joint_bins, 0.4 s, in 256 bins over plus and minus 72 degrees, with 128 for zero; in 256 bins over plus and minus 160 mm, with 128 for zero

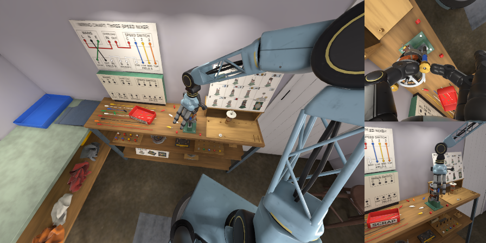R joints -15 29 44 109 -26 52 -94, 463 458 187, -1 0 -100, -97 25 0, 20, tips 0 -24 158, 30 107 170, 0 20 160, -30 111 168. Torso joints 530. Camera 14 242 805, 50 31 -81, 53 -85 0

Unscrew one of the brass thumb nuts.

117 124 113 128 139 125 183 43 128 125 128 128 127 129 128 131 128 128 127 129 128
